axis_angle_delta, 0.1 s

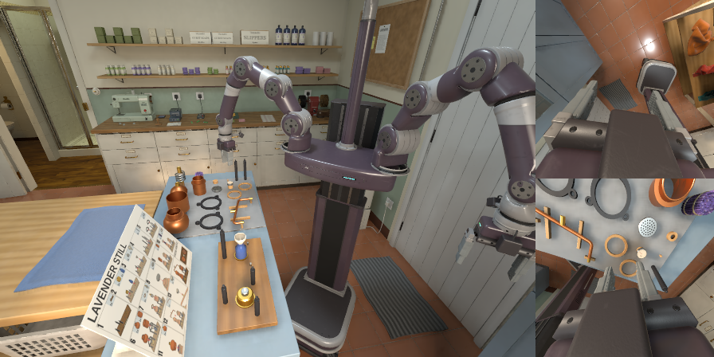R 65 -569 1048, 1 1 -100, -28 -96 -1, 40. L 331 456 1116, 0 0 -100, 0 -100 0, 94. Base. Camera 966 200 1585, -76 -44 -48, -50 86 1

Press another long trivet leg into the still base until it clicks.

right position: -5.2 -2.4 0.0; rotation: -0.62 0.46 -0.63 0.7
left position: 0.0 0.0 0.0; rotation: 0.92 -0.38 -0.02 0.1
base: 0.0 0.0 0.0
